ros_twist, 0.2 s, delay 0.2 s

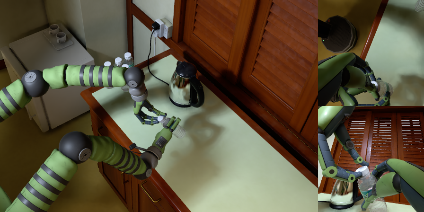R 861 -61 935, 72 51 -47, 61 -13 78, 49, tips 14 12 147, 23 76 144, 6 76 143. L 828 -35 998, 59 -48 -65, 57 -32 76, 27, tips 16 -20 147, 23 -61 144, 6 -62 143. Camera 161 -860 2317, 40 50 -76, 80 -60 3

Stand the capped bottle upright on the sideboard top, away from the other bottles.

right_twist: {linear: {x: -0.001, y: 0.002, z: -0.001}, angular: {x: 0.04, y: 0.01, z: 0.00}}
right_gripper: {position: 0.034}
right_thumb: {thumb_x: 0.000, thumb_y: 0.000, thumb_z: 0.000}
right_index: {index_x: 0.000, index_y: 0.000, index_z: 0.000}
right_middle: {middle_x: 0.000, middle_y: 0.003, middle_z: 0.005}
left_twist: {linear: {x: 0.000, y: 0.000, z: 0.000}, angular: {x: 0.00, y: 0.00, z: 0.00}}
left_gripper: {position: 0.036}
left_thumb: {thumb_x: 0.000, thumb_y: 0.023, thumb_z: -0.001}
left_index: {index_x: 0.000, index_y: -0.025, index_z: 0.000}
left_middle: {middle_x: 0.000, middle_y: -0.019, middle_z: 0.000}
